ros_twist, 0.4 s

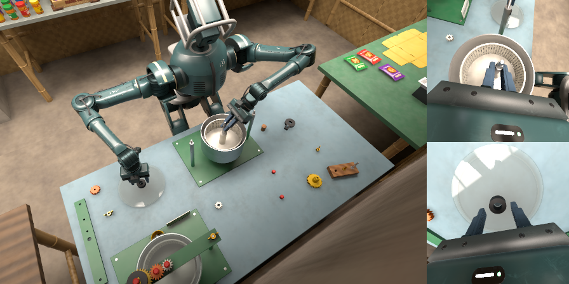R 314 -480 52, 0 0 -100, 35 93 0, 54. L 348 -57 217, -1 -71 -71, -100 1 1, 14. Base. Camera 839 -469 1061, -45 32 -84, 53 85 5

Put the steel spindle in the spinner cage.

right_twist: {linear: {x: 0.000, y: 0.000, z: 0.000}, angular: {x: 0.00, y: 0.00, z: 0.00}}
right_gripper: {position: 0.054}
left_twist: {linear: {x: 0.000, y: 0.000, z: -0.009}, angular: {x: 0.00, y: 0.00, z: 0.00}}
left_gripper: {position: 0.000}
cmd_vel: {linear: {x: 0.000, y: 0.000}, angular: {z: 0.000}}
